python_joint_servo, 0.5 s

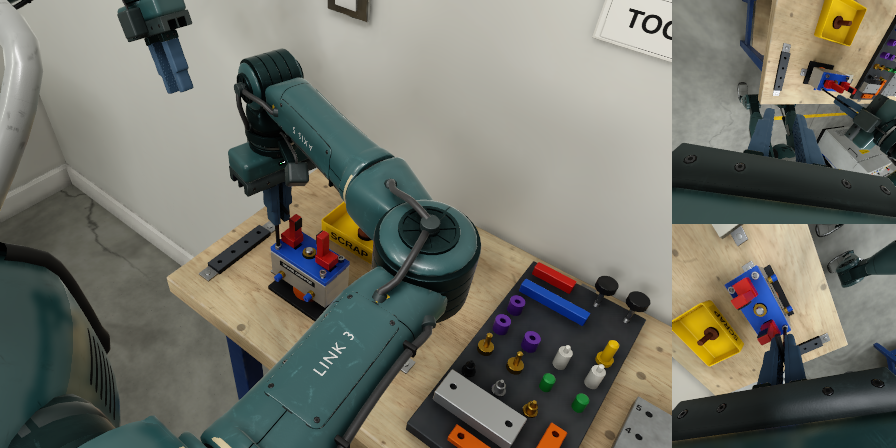R joints 95 2 -88 76 -86 94 -2, 462 60 164, -1 1 -100, -97 24 1, 4. L joints 109 55 -95 77 -56 97 -154, 491 287 268, -9 -43 -90, 1 -90 43, 25. Torso joints 398. Base. Camera 57 -368 707, 56 45 -69, 64 -77 2
right.servo_j([1.655, 0.042, -1.527, 1.320, -1.494, 1.634, -0.040])
right.gripper.move(0.004)
left.servo_j([1.911, 0.960, -1.666, 1.350, -0.969, 1.688, -2.680])
left.gripper.move(0.025)
torso.move(0.398)
base.move(0.000, 0.000, 0.000)

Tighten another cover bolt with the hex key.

right.servo_j([1.675, 0.029, -1.556, 1.335, -1.483, 1.610, 1.142])
right.gripper.move(0.000)
left.servo_j([1.910, 0.959, -1.666, 1.348, -0.969, 1.688, -2.680])
